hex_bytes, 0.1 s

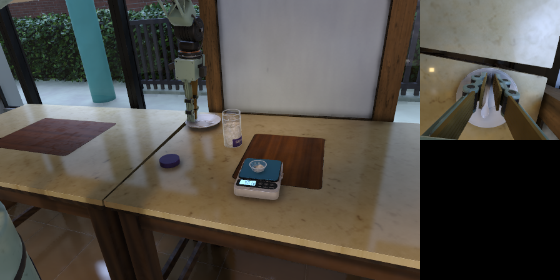R -112 433 1150, -8 100 3, 32 0 95, 16. Camera 476, -4 43 90, 100 9 0

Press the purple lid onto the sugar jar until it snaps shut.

8068017C3800800800E8B
